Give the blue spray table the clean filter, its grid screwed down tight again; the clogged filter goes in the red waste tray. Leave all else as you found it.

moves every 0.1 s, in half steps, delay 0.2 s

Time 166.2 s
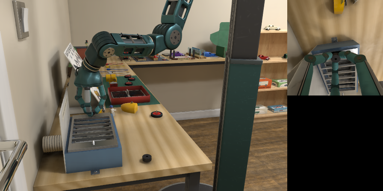C518 R454584455499600500577500437020t500483652i517510652m485509651e520522485

R500500497500612497500
R502500496502612499500
R501500494500612500500
R499500496499612498500
R499500496499612498500
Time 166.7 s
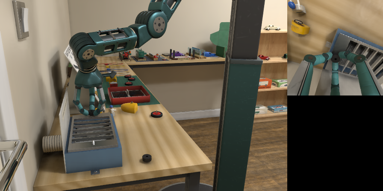C518 R455584455499600501485501401019t500483652i517510652m485509651e504509475

R499500496499610498500
R498498497499612498500i486491492m513491492
R498500497497612500500m513491492
R498500497497612500500m513491492
R498500497497614500500i487491493m513490492
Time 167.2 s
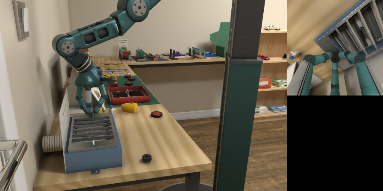C518 R455584455500600501404500471019t500483652i516509652m485509651e491499476

R496500498497614500500i487491493m514490492
R496500498498612501500i487491493m514490492
R496500498498612501500i487491493m513490492
R496500498498614501500i487491493m513490492
R496500501497612502500i487491493m513490492
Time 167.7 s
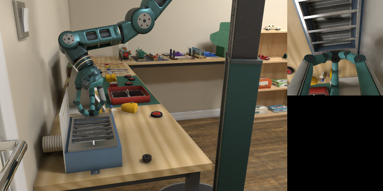C518 R455584455501600501420500560019t500483651i516509652m484509651e500512489

R496500501497612502500i487491493m514489492
R498500501498612501500i487491493m514489492
R498500501498610501500i487491493m514489492
R498500501501610502500i487491493m513489492
R498500501501608502500i487491493m513489492
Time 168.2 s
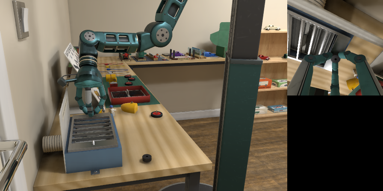C518 R455584455501600500521500598019t500483651i516509652m484509651e518523496

R500500500500602503500i487491493m513489492
R500500500498566501500i487491493m514489492
R500500500498526501500i487491493m513489492
Rt500508497i492494496m509491495
Ri492494496m509491495
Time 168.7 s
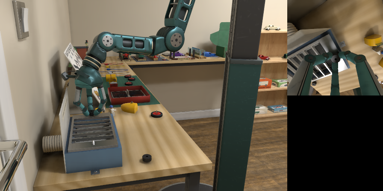C518 R455584455500600499573501568019t500483651i517510652m484509651e527526497

Rt500506498i493495497m507493496
R500500500500498500500t500503499i497498499m503497499
Rt500500499i500500499m499500500
R501498502502496499500t500499500i501500500
R501498502502488499500t500498499i501501499m499501499
R500498500500456500500t500498500i502501500m498501500
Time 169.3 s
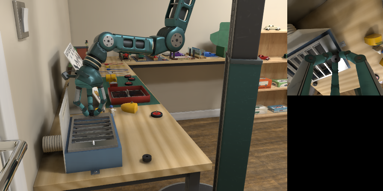C518 R455584455499600499573501569022t500482652i518510652m483510652e527526497

R498496501500418500500t500495500i504502500m495503500
R498496501499398498500t500494500i504503500
R498498501499392498500t500495500m496502500
R498500501500388500500t500497500i502501500
R497500500500388500500m498501501
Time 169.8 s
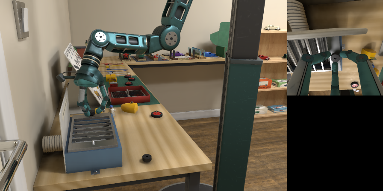C518 R455583455500600500519500598033t500475652i522513652m479512652e518523496

R499500498500390500500
R499500498499390498500
R500500500499390498500
R500498500500390500500
R500498500500390500500
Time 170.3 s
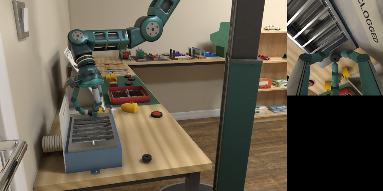C518 R454583455500600500425500566037t500473652i523513652m476514653e500512489

R499500498500390497500
R500500497502390499500
R503498498500390500500
R504500499500390500500
R503500500502390499500
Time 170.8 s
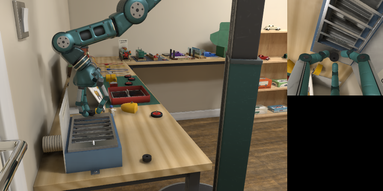C518 R454583455500600500405501470037t500473652i523513652m476514653e491498476

R501500502500390500500
R500500500498390501500
R503502500501390502500
R503500500501390502500
R501500502500390500500
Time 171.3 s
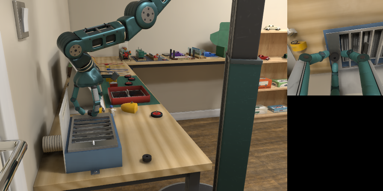C518 R454583455500600500486500401037t500473652i523513652m476514653e504509475

R501500502500390500500
R501500502501392502500
R501500502501392502500
R501500502500390500500
R501502502500390500500
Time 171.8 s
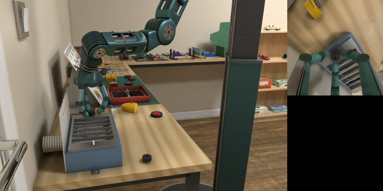C518 R454583455500600500578500437037t500473652i523513652m476514653e520521484

R501504502498392501500
R501504502498394501500
R498502501498426501500
R497502500500468503500
hold
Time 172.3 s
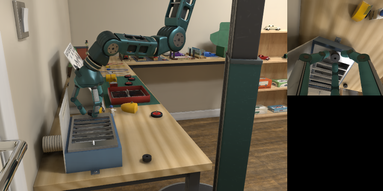C518 R455584455500600500597500523037t500473652i523513652m476514653e528526494

hold
R501500502
hold
Rt500503501i498499501m504498500
Rt500508501i493496501m509495500
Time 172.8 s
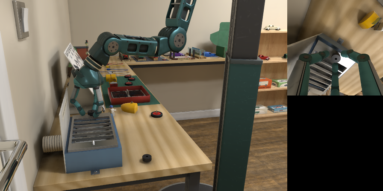C518 R455584455499600500596501527037t500473652i523513652m476514653e528526495

Rt500511500i490494500m511494499
Rt500503499i497498499m503498499
Rt500512494i485491491m516491491
Rt500522487i471483479m529483479
Rt500531480i462478468m538478467
